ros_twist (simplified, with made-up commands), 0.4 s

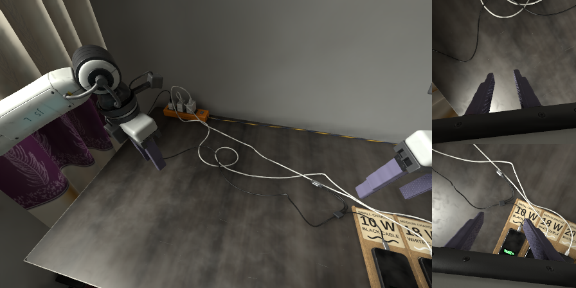R 405 -316 171, 17 4 -98, 9 -100 -3, 83. L 483 197 129, 14 -10 -98, -57 -82 0, 41. Base. Head 5 44. Camera 152 7 520, 72 6 -69, 9 -100 0

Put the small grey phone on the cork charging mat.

right_twist: {linear: {x: 0.097, y: 0.046, z: 0.052}, angular: {x: 0.00, y: -0.53, z: 0.19}}
right_gripper: {position: 0.083}
left_twist: {linear: {x: 0.000, y: 0.000, z: 0.000}, angular: {x: 0.00, y: 0.00, z: 0.00}}
left_gripper: {position: 0.041}
cmd_vel: {linear: {x: 0.000, y: 0.000}, angular: {z: 0.000}}
head: {pan: 0.00, tilt: 0.00}
